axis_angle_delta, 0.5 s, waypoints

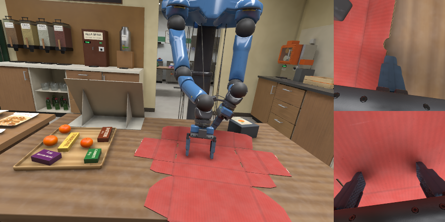R 637 -46 18, 26 -1 -96, 3 100 0, 94. L 451 37 74, -2 -40 -91, -100 4 0, 0. Base. Camera 1296 -148 424, -95 -7 -32, -10 99 6

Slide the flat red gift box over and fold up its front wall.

right position: -0.3 0.0 -1.4; rotation: 0.04 1.00 0.05 1.4; gripper: 9.4
left position: 4.9 -0.2 0.6; rotation: -0.26 -0.96 -0.02 17.9; gripper: 0.0
base: 0.0 0.0 0.0
